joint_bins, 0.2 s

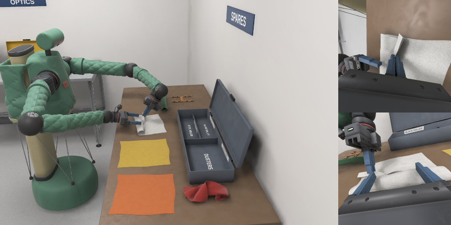R joints 92 81 -115 135 -16 -45 -79, 691 -359 849, 96 18 -21, 19 -98 0, 110. L joints 86 -2 -89 65 120 -101 -19, 726 -264 837, -58 -1 -81, 81 2 -58, 2. Torso joints 509. Base. Camera 848 -2092 1686, 2 91 -42, 100 -3 -2

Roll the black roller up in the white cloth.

127 127 128 127 126 128 129 255 128 128 128 128 128 128 128 0 128 128 128 128
